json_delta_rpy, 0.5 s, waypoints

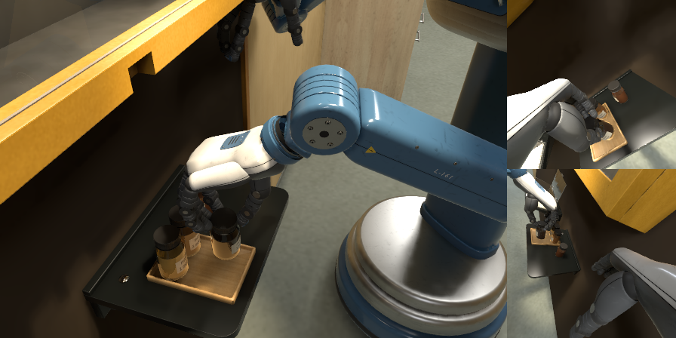R 576 -175 263, 0 0 -100, 100 0 0, 136, tips 21 -15 175, 30 148 177, 6 149 178, -18 150 173, -40 147 146. L 815 137 128, 6 -7 -100, -70 71 -10, 30, tips 23 -41 176, 30 -87 177, 6 -96 179, -17 -87 173, -39 -90 155. Camera 984 593 598, -34 -71 -62, -89 45 -2

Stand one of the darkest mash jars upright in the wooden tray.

{"right": {"position": {"x": 0.0, "y": 0.3, "z": 0.0}}, "left": {"position": {"x": 31.0, "y": 33.7, "z": -11.1}, "rotation": {"roll": 0.1, "pitch": -0.6, "yaw": 0.1}, "grip": 0.12, "thumb": {"thumb_x": -2.0, "thumb_y": -8.0, "thumb_z": -2.0}, "index": {"index_x": -1.0, "index_y": 0.0, "index_z": 0.0}, "middle": {"middle_x": 0.5, "middle_y": 9.8, "middle_z": -3.0}, "ring": {"ring_x": 0.0, "ring_y": 0.1, "ring_z": 0.0}, "little": {"little_x": 0.1, "little_y": 0.4, "little_z": 0.0}}}
